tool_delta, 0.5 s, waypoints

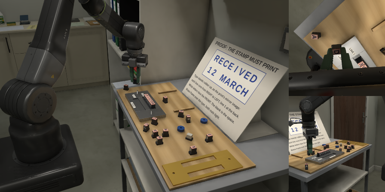R -43 470 1072, 0 100 0, 97 0 -26, 17. Base. Camera 554, 0 46 89, 100 0 0

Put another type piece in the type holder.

R481523501501500618495 B500500500
